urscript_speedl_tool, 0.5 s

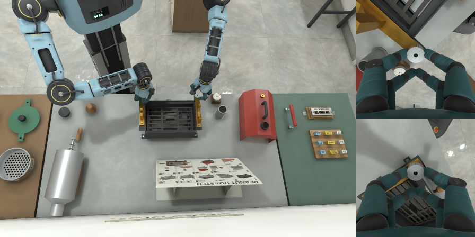R -82 1065 503, 0 100 0, 51 0 86, 21, tips 19 -19 131, 19 19 131, -19 6 126, -19 -6 126. L 191 1066 537, -1 100 0, -70 0 72, 21, tips 19 19 131, 19 -19 131, -19 -6 127, -19 6 126. Base. Camera 2026, 7 93 35, 100 -8 0

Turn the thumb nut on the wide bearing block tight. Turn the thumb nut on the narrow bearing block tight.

speedl(in_tool([0.017, -0.032, 0.000, 0.00, 0.01, 2.07]), a=5) # right
rq_move(240) # right
set_thumb([0.000, 0.000, 0.000]) # right
set_index([0.000, 0.000, 0.000]) # right
set_middle([0.000, 0.000, 0.000]) # right
set_ring([0.000, 0.000, 0.000]) # right
speedl(in_tool([0.018, -0.032, 0.000, 0.00, 0.00, 2.07]), a=5) # left
rq_move(240) # left
set_thumb([0.000, 0.000, 0.000]) # left
set_index([0.000, 0.000, 0.000]) # left
set_middle([0.000, 0.000, 0.000]) # left
set_ring([0.000, 0.000, 0.000]) # left
set_base([0.000, 0.000, 0.000])
